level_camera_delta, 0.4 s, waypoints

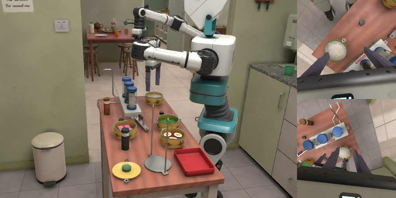R -49 385 1766, 0 100 0, 33 0 94, 50. L 42 550 1665, 1 100 -1, -43 -1 -90, 128. Base. Camera 682, 1 36 93, 100 -3 0

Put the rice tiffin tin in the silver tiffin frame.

R500500500 L513536556501500500500 B500500500
